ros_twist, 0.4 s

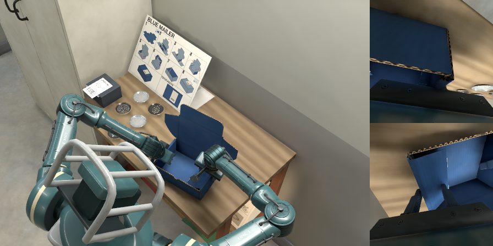R 490 -79 66, 21 19 -96, 5 98 20, 48. L 506 114 23, 48 -3 -87, 7 100 0, 9. Base. Camera -268 -408 1340, 56 32 -76, 49 -87 0

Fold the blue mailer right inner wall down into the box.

right_twist: {linear: {x: 0.007, y: -0.012, z: -0.055}, angular: {x: -0.41, y: -0.55, z: -0.12}}
right_gripper: {position: 0.035}
left_twist: {linear: {x: 0.000, y: 0.001, z: 0.024}, angular: {x: 0.00, y: 0.00, z: 0.00}}
left_gripper: {position: 0.007}
cmd_vel: {linear: {x: 0.000, y: 0.000}, angular: {z: 0.000}}
